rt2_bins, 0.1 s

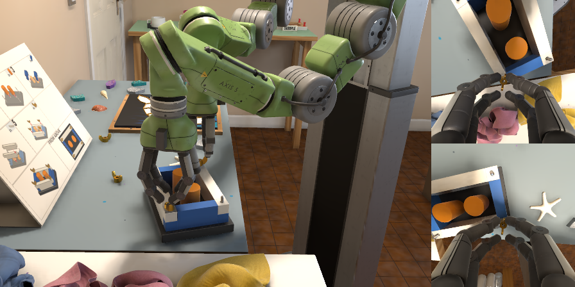R 435 49 98, 0 0 -100, -40 -91 0, 6, tips 18 -11 147, 18 11 147, -18 11 146, -18 -12 146. L 570 179 98, 0 0 -100, -74 68 0, 7, tips 19 12 146, 18 -11 147, -18 -11 147, -18 12 147. Base. Camera 874 805 500, -49 -77 -40, -85 52 3

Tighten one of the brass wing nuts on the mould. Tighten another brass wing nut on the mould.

0 128 128 128 128 128 173 242 128 128 128 128 128 128 128 128 128 128 128 128 128 128 128 128 128 173 241 128 128 128 128 128 128 128 128 128 128 128 128 128 128 128
